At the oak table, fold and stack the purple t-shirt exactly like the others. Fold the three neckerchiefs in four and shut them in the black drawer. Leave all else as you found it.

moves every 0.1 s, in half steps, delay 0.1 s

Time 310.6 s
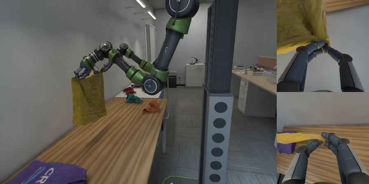C515 R431530554430571492507518598000t500496645i512504647m488502646e541538548 L412531473433571523454485412000t500508644i512496647m488495644e522540442

B509538500
B507530500
B505521500
B502511500
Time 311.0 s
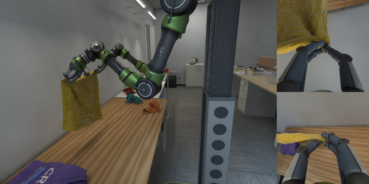C515 R424530541430571492507518598000t500496645i512504647m488502646e535538536 L405531460433571523454485412000t500508644i512496647m488495644e516540430

hold
hold
hold
hold
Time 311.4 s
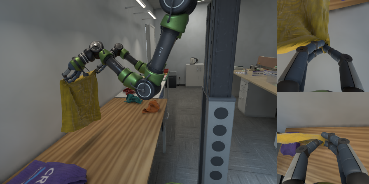C515 R425530541429570492507518598000t500496645i512504647m488502646e535538535 L406530461433570523454485412000t500508644i512496647m488495644e516540429

L499502494
hold
hold
hold
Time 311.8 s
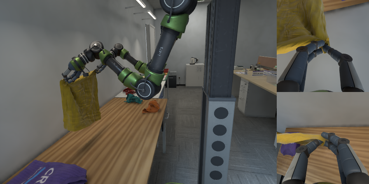C515 R424531541430571492507518598000t500496645i512504647m488502646e535538535 L405531460433571523454485412000t500508644i512496647m488495644e516540429

hold
hold
hold
hold
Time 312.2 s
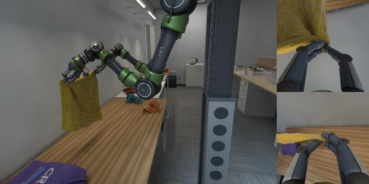C515 R425530541429570492507518598000t500496645i512504647m488502646e535538535 L406531461433571523454485412000t500508644i512496647m488495644e516540429

hold
hold
hold
hold
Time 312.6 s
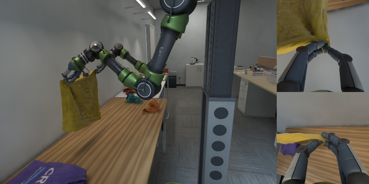C515 R425530541430571492507518598000t500496645i512504647m488502646e535538535 L405531461433571523454485412000t500508644i512496647m488495644e516540429

hold
hold
hold
hold
